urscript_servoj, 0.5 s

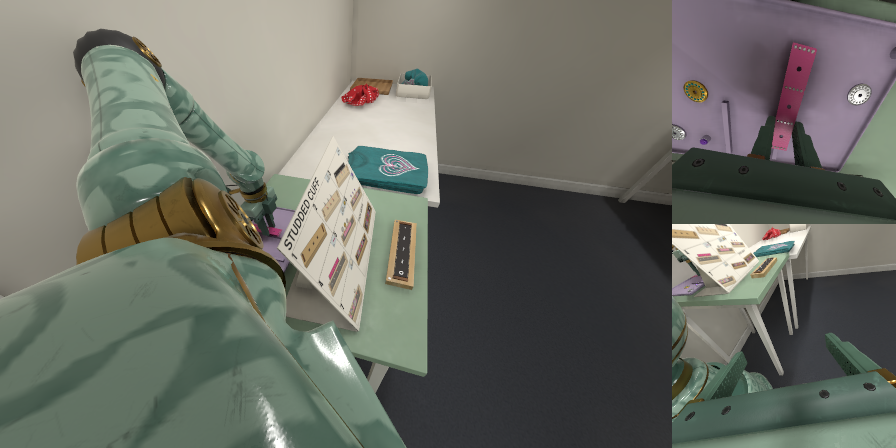R joints -39 41 11 129 -94 53 -94, 276 -215 71, 42 81 -42, 89 -45 3, 110. L joints 24 110 -80 96 136 -34 -76, 189 628 36, 6 -6 -100, 76 66 1, 25. Torso joints 330. Base. Head 60 45. Camera 109 71 569, 35 62 -70, 87 -50 0
servoj([-0.6832, 0.7131, 0.1915, 2.2430, -1.6353, 0.9286, -1.6488]) # right
rq_move(0) # right
servoj([0.4255, 1.9115, -1.3907, 1.6719, 2.3702, -0.5929, -1.3261]) # left
rq_move(198) # left
set_torso([0.330])
set_base([0.000, 0.000, 0.0000])
set_head([1.0485, 0.7790])

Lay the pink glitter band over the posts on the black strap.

servoj([0.5166, 1.7577, -1.1289, 1.3602, 2.2818, -0.9472, -1.4970]) # left
rq_move(254) # left
set_base([0.000, 0.000, 0.0002])
